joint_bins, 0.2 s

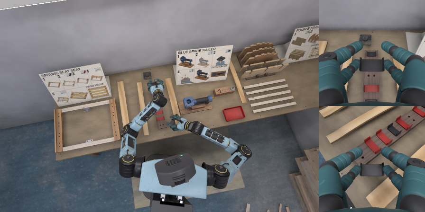R joints 41 47 -66 126 54 -44 92, 405 19 111, 29 73 -62, 93 -36 0, 29, tips 19 -22 131, 19 22 131, -19 28 132, -19 -28 132. L joints 43 15 -35 101 -6 -92 138, 636 164 228, 78 24 -58, 30 -95 0, 28, tips 19 23 131, 19 -22 131, -19 -28 132, -19 28 132. Torso joints 705. Base. Camera 77 79 1400, 32 3 -95, 11 -99 1

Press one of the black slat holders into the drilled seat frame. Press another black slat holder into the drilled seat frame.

136 131 125 120 163 131 91 65 128 128 128 128 128 128 128 127 128 128 130 127 128 131 130 131 133 129 124 66 128 128 128 128 128 128 128 130 127 128 125 127 128 128 128 128
